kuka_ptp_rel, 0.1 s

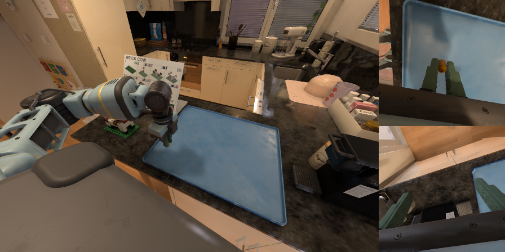R joints 4 118 45 135 128 -89 59, 289 -286 1169, 0 0 -100, 0 100 0, 110. L joints 96 63 -75 125 87 -96 -24, 392 280 991, 1 0 -100, 100 7 0, 14. Torso joints 463. Base. Head 30 43. Camera 149 41 1387, 64 36 -68, 49 -87 0

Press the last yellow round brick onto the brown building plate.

R: PTP_REL {A1 0.02, A2 -0.11, A3 -0.04, A4 -0.02, A5 -0.05, A6 -0.07, A7 -0.06}
L: PTP_REL {A1 0.89, A2 3.04, A3 1.49, A4 -0.77, A5 1.81, A6 -1.26, A7 -3.60}
L: GRIP(7.3)
